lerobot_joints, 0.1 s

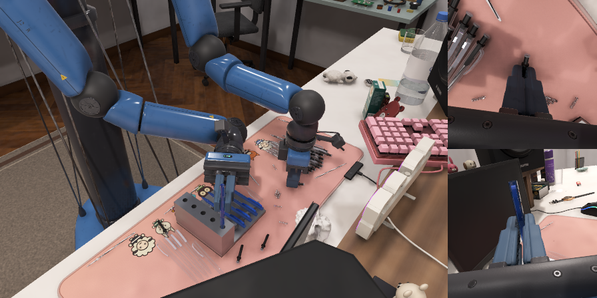R joints -45 18 57 -88 -100 -75, 520 -85 890, 57 -82 1, -82 -57 0, 9. L joints -6 17 77 0 -94 -144, 539 169 766, 0 0 -100, 50 -87 0, 4. Torso joints 674. Base. Camera 792 -404 1375, -50 58 -64, 76 65 1
{"right_j1.pos": -45.1, "right_j2.pos": 17.8, "right_j3.pos": 57.0, "right_j4.pos": -87.8, "right_j5.pos": -99.8, "right_j6.pos": -74.5, "right_grip.pos": 10, "left_j1.pos": -5.8, "left_j2.pos": 17.0, "left_j3.pos": 76.8, "left_j4.pos": 0.0, "left_j5.pos": -93.6, "left_j6.pos": -144.3, "left_grip.pos": 5, "t1.pos": 673.6, "forward.pos": 0.0, "left.pos": 0.0, "turn_left.pos": 0.0}

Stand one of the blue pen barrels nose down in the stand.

{"right_j1.pos": -45.1, "right_j2.pos": 19.6, "right_j3.pos": 50.6, "right_j4.pos": -86.5, "right_j5.pos": -99.4, "right_j6.pos": -69.8, "right_grip.pos": 0, "left_j1.pos": -5.8, "left_j2.pos": 17.0, "left_j3.pos": 76.8, "left_j4.pos": 0.0, "left_j5.pos": -93.6, "left_j6.pos": -144.3, "left_grip.pos": 0, "t1.pos": 673.6, "forward.pos": 0.1, "left.pos": 0.0, "turn_left.pos": 0.0}
